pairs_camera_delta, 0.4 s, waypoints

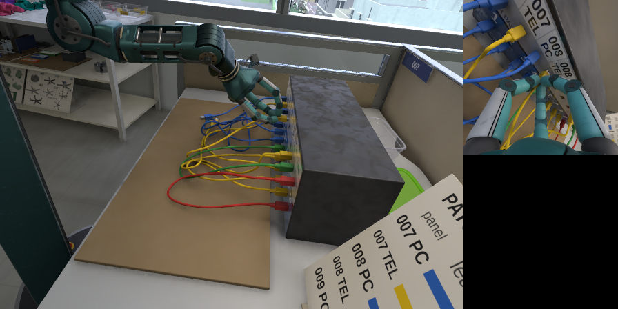R 109 -103 731, 75 60 29, 22 19 -96, 4, tips 0 -10 152, 7 4 150, -11 6 153. Base. Camera 442, 7 -82 -57

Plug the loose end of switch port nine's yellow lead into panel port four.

position x=+13 y=-1 z=-3 rotation rx=-0.1 ry=+0.6 rz=-0.8 grip=-4 thumb thumb_x=+0 thumb_y=+7 thumb_z=-3 index index_x=-4 index_y=-2 index_z=-2 middle middle_x=+9 middle_y=-5 middle_z=-5 | base forward=+0 left=+0 turn_left=+0.0
